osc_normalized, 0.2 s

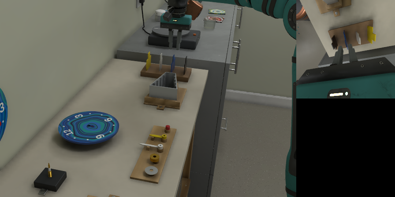R 724 -114 124, -1 0 -100, 83 56 -1, 18. Camera -171 854 568, 65 -61 -46, -67 -74 3

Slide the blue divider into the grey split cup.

[0.000, -0.004, -0.035, 0.010, -0.008, 0.000, 0.68]
